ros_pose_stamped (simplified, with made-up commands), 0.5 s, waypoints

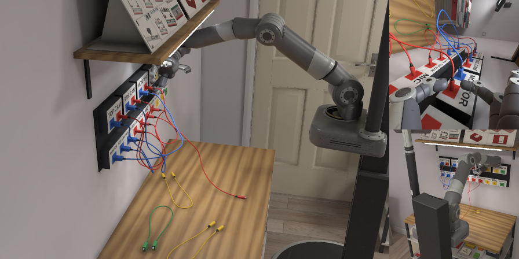R 762 302 1231, 6 91 -40, -9 40 91, 25, tips 0 -25 158, 30 123 159, 0 23 160, -30 125 157. Base. Camera -7 1846 1852, 32 -85 -42, -93 -36 1
pose: {position: {x: 0.7618, y: 0.3016, z: 1.2305}, orientation: {x: -0.020, y: 0.836, z: 0.546, w: 0.048}}
gripper: {position: 0.0246}
thumb: {thumb_x: 0.0000, thumb_y: -0.0253, thumb_z: 0.1575}
index: {index_x: 0.0303, index_y: 0.1227, index_z: 0.1589}
middle: {middle_x: 0.0000, middle_y: 0.0227, middle_z: 0.1600}
ring: {ring_x: -0.0303, ring_y: 0.1247, ring_z: 0.1570}
base: {forward: 0.0000, left: 0.0000, turn_left: 0.000}

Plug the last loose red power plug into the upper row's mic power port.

pose: {position: {x: 0.7215, y: 0.2579, z: 1.2415}, orientation: {x: -0.020, y: 0.836, z: 0.546, w: 0.048}}
gripper: {position: 0.0244}
thumb: {thumb_x: 0.0000, thumb_y: -0.0256, thumb_z: 0.1575}
index: {index_x: 0.0303, index_y: 0.1240, index_z: 0.1581}
middle: {middle_x: 0.0000, middle_y: 0.0225, middle_z: 0.1601}
ring: {ring_x: -0.0303, ring_y: 0.1242, ring_z: 0.1571}
base: {forward: 0.0001, left: 0.0000, turn_left: 0.000}
